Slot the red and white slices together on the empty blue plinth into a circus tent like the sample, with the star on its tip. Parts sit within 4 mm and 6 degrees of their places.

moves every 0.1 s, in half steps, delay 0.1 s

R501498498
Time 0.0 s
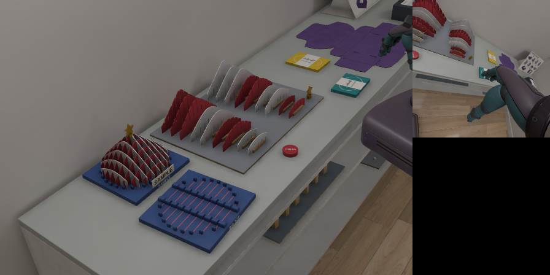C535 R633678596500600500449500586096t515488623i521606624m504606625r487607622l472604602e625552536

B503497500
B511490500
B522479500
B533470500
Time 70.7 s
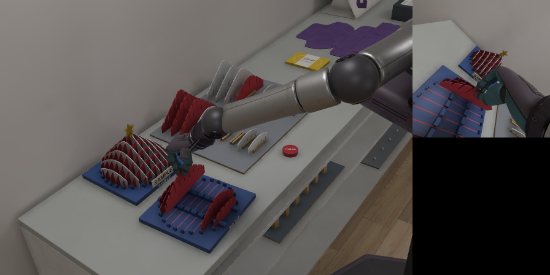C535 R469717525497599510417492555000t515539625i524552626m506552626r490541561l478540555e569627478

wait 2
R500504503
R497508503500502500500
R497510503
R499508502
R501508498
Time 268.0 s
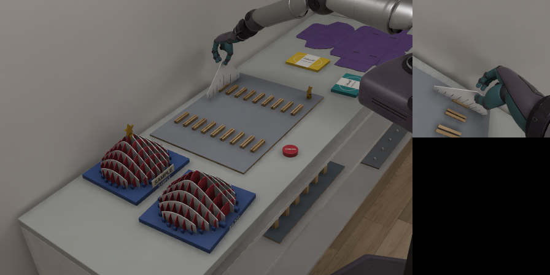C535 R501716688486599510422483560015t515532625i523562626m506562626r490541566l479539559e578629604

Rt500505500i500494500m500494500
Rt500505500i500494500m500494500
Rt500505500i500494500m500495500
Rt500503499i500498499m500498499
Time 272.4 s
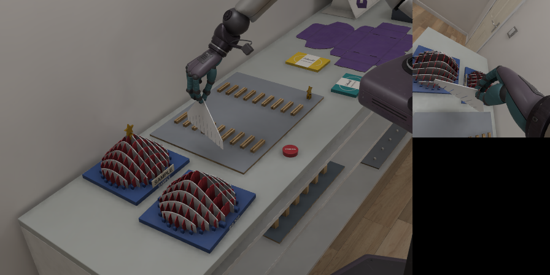C535 R485684564489599498417490445000t515540624i524554625m507553625r490542560l479540555e577577580

R485476369501462498500
R485478369501464498500
R486480372501464498500
R487482376500466497500
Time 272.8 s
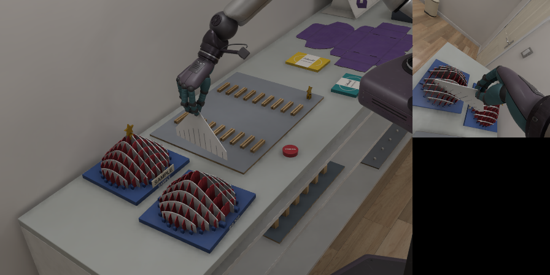C535 R481680542491600496431491428000t515540624i524554625m507553625r490542560l479540555e572576570

R490488394500470497500
R492492414500476500500
R495500441500482500500
R498504462500488500500
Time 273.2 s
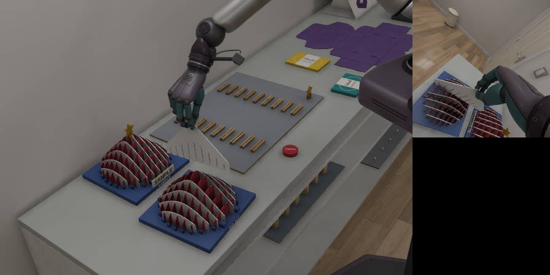C535 R479678522494600495446493416000t515540624i524554625m507553625r490542560l479540555e566578561

R501504480
hold
hold
hold
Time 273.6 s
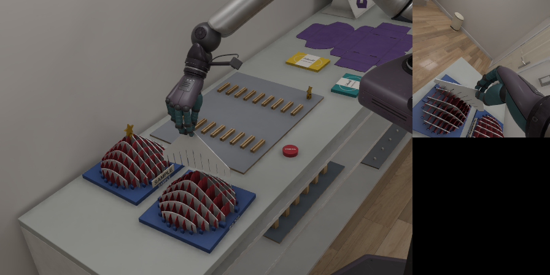C535 R478679517494600495450493413000t515540624i524554625m507553625r490542560l479540555e564580559

hold
hold
hold
R501502498505502507500
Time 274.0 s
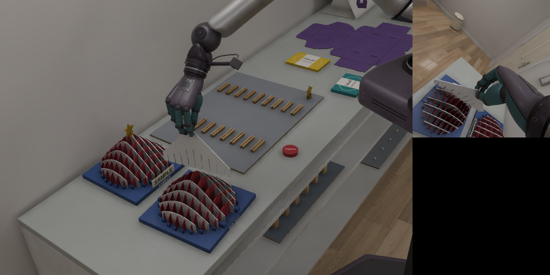C535 R478679517494600495450493414000t515540624i524554625m507553625r490542560l479540555e564580559

R503506497508504512500
R504508495508504512500
R504506498
R503508500
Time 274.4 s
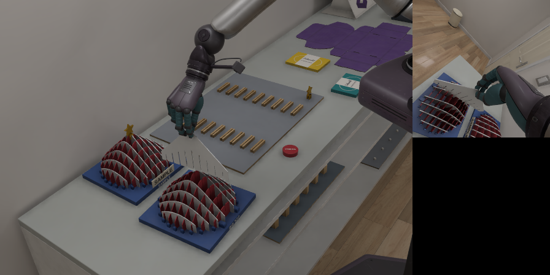C535 R478680517489599498449493414000t515540624i524554625m507553625r490542560l479540555e565579559

R503510500e492506494
hold
hold
hold
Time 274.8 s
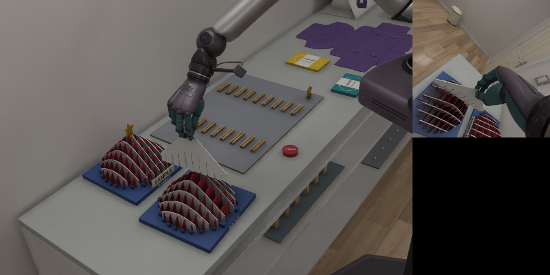C535 R478682517488599499449493414000t515540624i524554625m507553625r490542560l479540555e565579559

R503498500
hold
hold
hold
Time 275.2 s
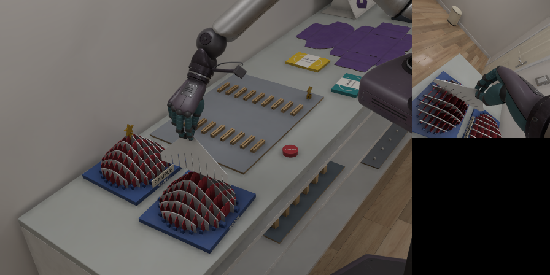C535 R478682517488599499449493414000t515540624i524554625m507553625r490542560l479540555e565579559

hold
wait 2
R504506498
R504512498
R503518500
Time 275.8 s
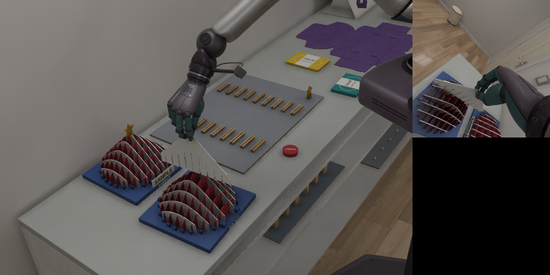C535 R478682517488599499449493414000t515540624i524554625m507553625r490542560l479540555e565579559

R500518500
R500522503
R503524503
R506526505
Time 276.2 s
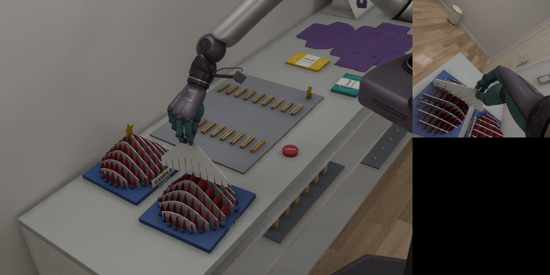C535 R478685517488599499449493414000t515540624i524554625m507553625r490542560l479540555e563581559

R506526505
R505528504
R502528501
R498530499497500497500
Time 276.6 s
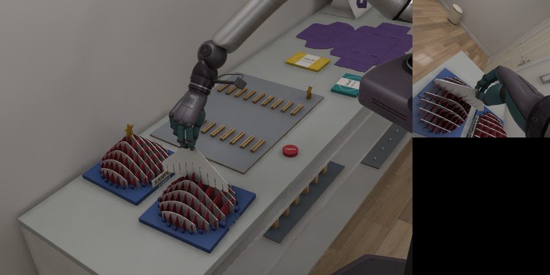C535 R478691518488599499449493414000t515540624i524554625m507553625r490542560l479540555e562584561

R497528500497500495500
R497518500497500495500
hold
hold
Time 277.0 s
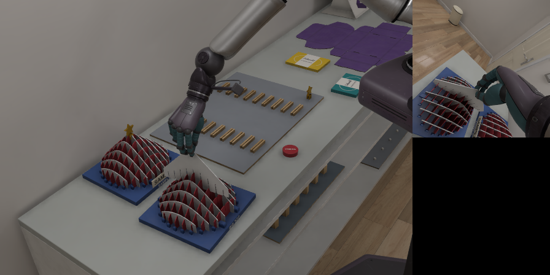C535 R477695518491600498449493414000t515540624i524554625m507553625r490542560l479540555e559589562

hold
R504506498
R504514498
R504522498
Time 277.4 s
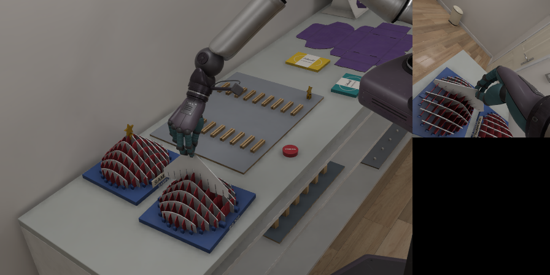C535 R477696518491600497449493414000t515540624i524554625m507553625r490542560l479540555e559589562

R504524498
R505524497502500504500
R508526497503500505500
R510528495503500505500
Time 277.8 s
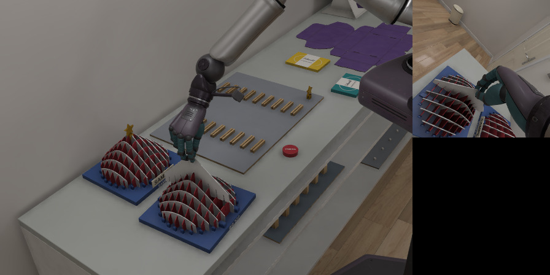C535 R477701518490599498449493414000t515540624i524554625m507553625r490542560l479540555e558592562

R508528497503500505500
R504528498
R504528498
R503528500
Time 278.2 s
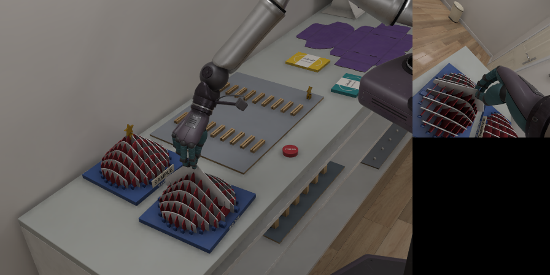C535 R478705518488599499449493414000t515540624i524554625m507553625r490542560l479540555e557595564

R503524500
R503518500
hold
hold
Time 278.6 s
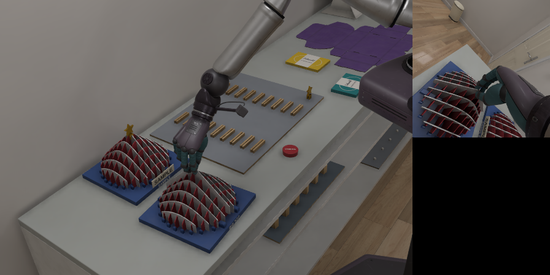C535 R478710518488599499449493414000t515540624i524554625m507553625r490542560l479540555e556599565

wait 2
Rt500504499i500499500m500499500
Rt500501500m500499500
Rt500499500i500501500m500501500
Rt500497500i500503500m500503500
Rt500495500i500506500m500506500
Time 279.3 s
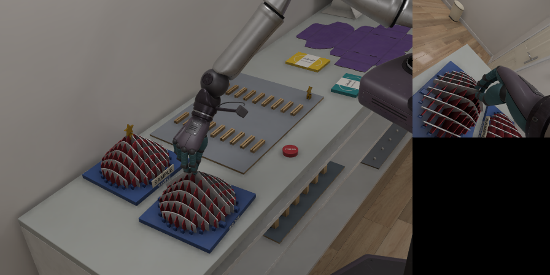C535 R478710518488599499449493414001t515538625i524554625m507554626r490542560l479540555e556599565

Rt500489500i500509500m500510500r500500502l500500502
Rt500489500l500499503
Rt500494500r500500503
Rt500500499l501499502
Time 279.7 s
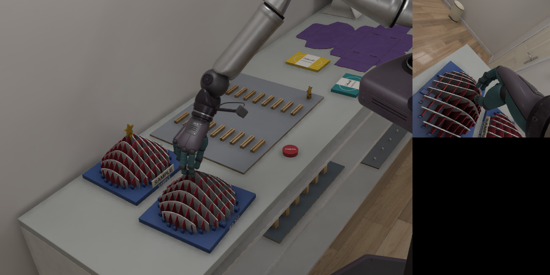C535 R478710518488599499449493414021t515528625i524563625m507564626r490541562l478539557e556599565

Rt500502500m499500500r500500502
Rl500500501
Rr500499501
Rr500499501
R503496500
R504494498r500500501
R504486498
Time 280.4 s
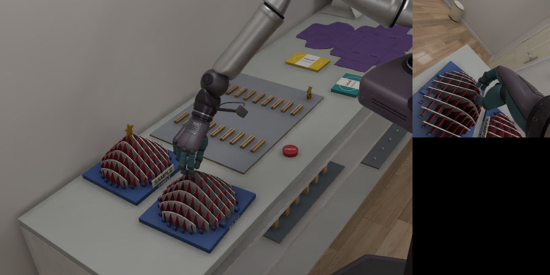C535 R478710518488599499449493414020t515529625i524564625m506564626r490540565l478539559e556599565

R504480501
R509474511500504500500
R520474525500508500500e518470513
R539480547499516502500e531466537
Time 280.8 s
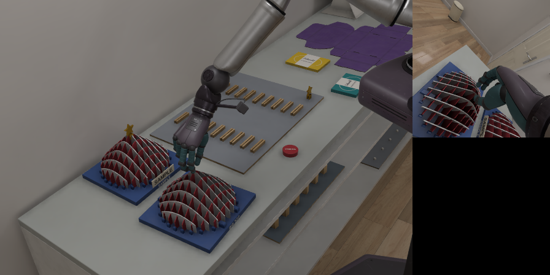C535 R479707518488599500448493415020t515529625i524564625m506564626r490541566l478539559e557597565

R554486570499524502500e543470563
R569496588497532500500e555480589
R576502599497536500500e568492608
R582508604496536502500e579508620
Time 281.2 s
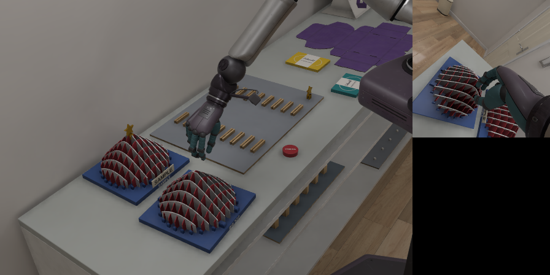C535 R486705528487599500438492422020t515529625i524564625m506564626r490541566l478539559e564592575

R584510605496536502500
R585512607497538500500
R584514605497538500500
R582514607499538502500
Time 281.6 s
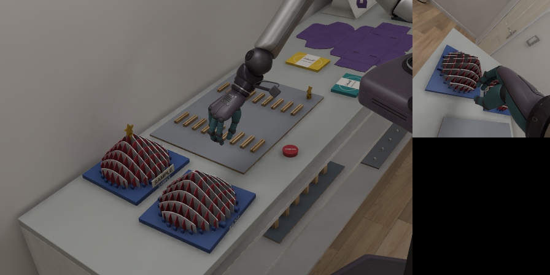C535 R500707547486599501423490438020t515529625i524564625m506564626r490541566l478539559e579594596

R582514607499538502500
R582512607499538502500
R584512605496538502500
R584514605496538502500e631542556
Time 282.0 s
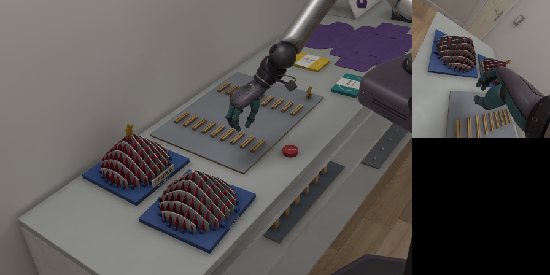C535 R516710568486599503409489460020t515529625i524564625m506564626r490541566l478539559e599601613

R582514607496538502500e628538544
R582512607497536500500e626534531
R581512606497536500500e624530521
R582514607497538500500e622528512
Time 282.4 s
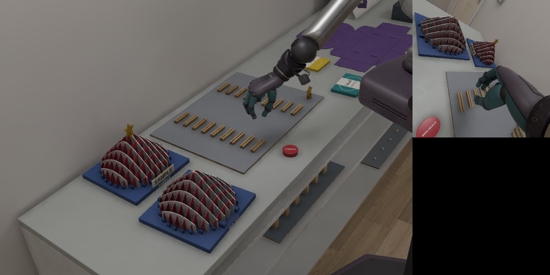C535 R529712587486599504403487481020t515529625i524564625m506564626r490541566l478539559e622608621

R582514607499538502500
R582514607499538502500
R581512606497538500500
R581512606497538500500
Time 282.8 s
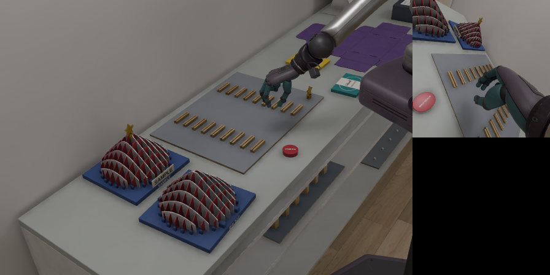C535 R542715603486599505401486501020t515529625i524564625m506564626r490541566l478539559e643612623

R581514606497538500500e588516483
R582514607499538502500
R582514607499538502500
R581514606497538500500
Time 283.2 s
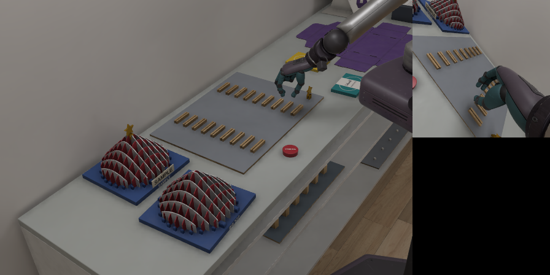C535 R555717622487599506404486524020t515529625i524564625m506564626r490541566l478539559e659615620

R581514606497538500500
R578516603497536500500
R574516598499534502500e540518484
R563518583499530502500e534522487
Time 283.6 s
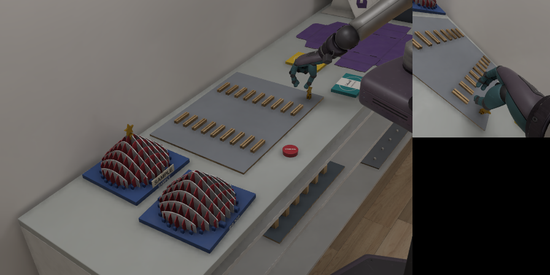C535 R571720643488599507413486547020t515529625i524564625m506564626r490541566l478539559e668616616

R553518567499524502500e523524491
R535516545500516500500e515518495
R522516527500510500500
R509510511
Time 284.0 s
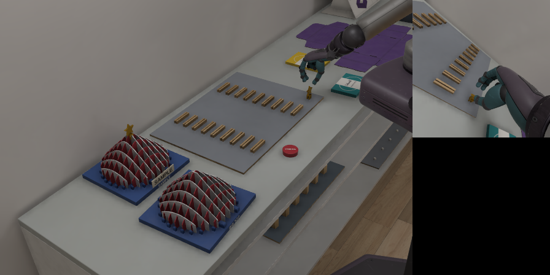C535 R579723654489599508420486558020t515529625i524564625m506564626r490541566l478539559e673619614

hold
hold
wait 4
R497498497
hold
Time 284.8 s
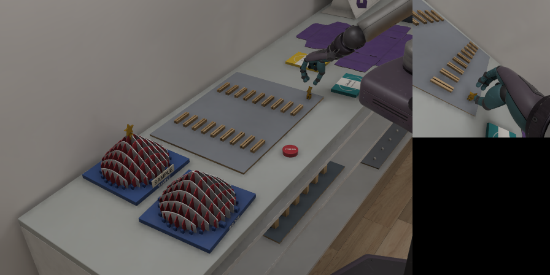C535 R580724655489599508421486560020t515529625i524564625m506564626r490541566l478539559e674621614

hold
hold
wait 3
R500506506501504498500
R501512511501506498500
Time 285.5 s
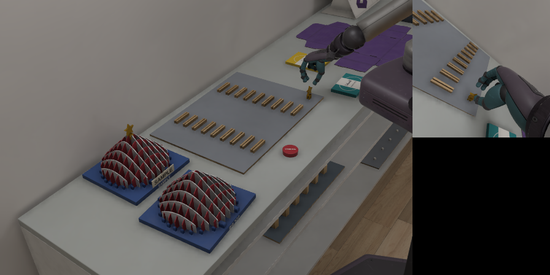C535 R580724655489599508421486560020t515529625i524564625m506564626r490541566l478539559e674621614

R500516516501506498500
R500518516501506498500
R501526511
R500534506
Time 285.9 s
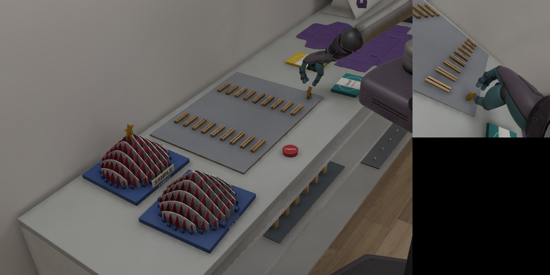C535 R580727658490599509423486563020t515529625i524564625m506564626r490541566l478539559e673623615

R500538500
R501536498
R500528497
R501520498
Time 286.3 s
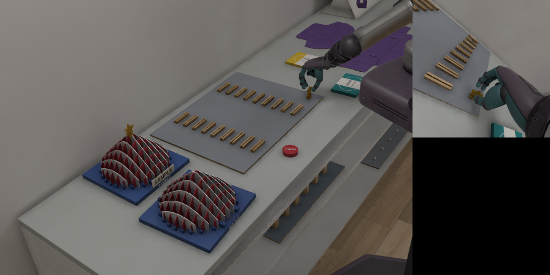C535 R580733659490599509424487563020t515529625i524564625m506564626r490541566l478539559e672629616

R500512497
hold
hold
Rt500506500i500495500m500494500
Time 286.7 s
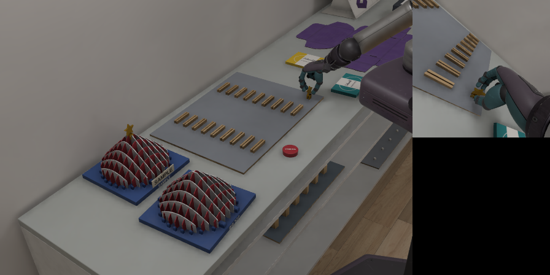C535 R580736659490599509424487563020t515529625i524564625m506564626r490541566l478539559e672632615

hold
Rt500506500i499494500m500494500
Rt500506500i499494500m500494500
Rt500505500i500494500m500494500
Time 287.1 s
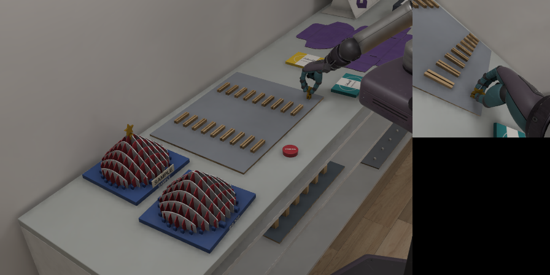C535 R580736659490599509424487563008t515535625i524558626m506558626r490541566l478539559e672633615

Rt500505500i500494500m500494500
Rt500504498i500498499m500498498
Rt501509496i499497498m500497497r500500498l501500498
R501498498t501510496r500500497
